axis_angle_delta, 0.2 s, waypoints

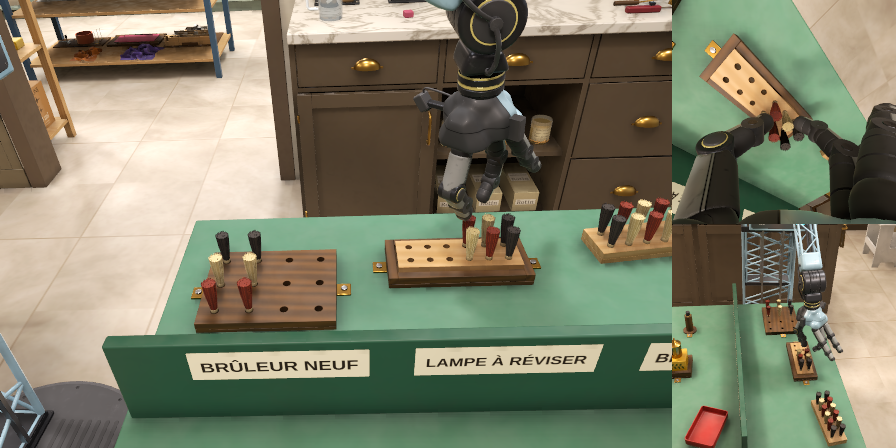R 898 113 116, 8 5 -100, 66 75 9, 27, tips 0 -27 176, 30 118 163, 0 24 178, -30 118 163. Base. Camera 746 -587 574, -7 81 -59, 100 6 -4

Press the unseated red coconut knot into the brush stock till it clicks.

position: 1.2 1.0 -0.3; rotation: -0.72 -0.69 0.04 0.7; gripper: 2.7; thumb: 0.0 0.0 0.0; index: 0.0 0.6 -0.6; middle: 0.0 0.1 0.0; ring: 0.0 0.6 -0.6
base: 0.0 0.0 0.0
